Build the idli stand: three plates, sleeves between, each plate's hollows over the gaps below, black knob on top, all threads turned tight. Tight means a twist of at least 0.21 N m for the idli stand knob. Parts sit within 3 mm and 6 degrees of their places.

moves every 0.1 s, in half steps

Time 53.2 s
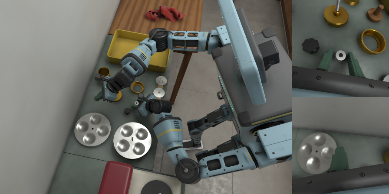C561 R454748384437577488481500598000e528714457 L502774396445571544562500578029e556731298

hold
hold
hold
hold
L501462493498498501500e490474491
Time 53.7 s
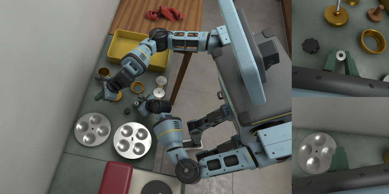C561 R454748384437577488481500598000e528714457 L502773396445571544562500578021e556731298

L501424482498494501500e484456483
L503414455500482500500e491460469
L505428429500470500500e501474456
L506442411500464500500e506480452
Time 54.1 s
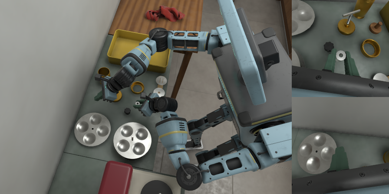C561 R454748384437577488481500598000e528714457 L503756384439571534549500587021e555724292

L508450404500460500500e510482450
L508454399500458500500
L507456397499458498500
L509458397499458498500
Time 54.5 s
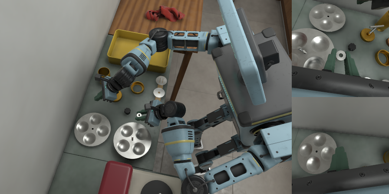C561 R454748384437577488481500598000e528714457 L504746363432572515521500598021e557720281

L509462397498458501500
L509484397498458501500e519490457
L510506405500460500500e523498460
L508510440500474500500e514504477
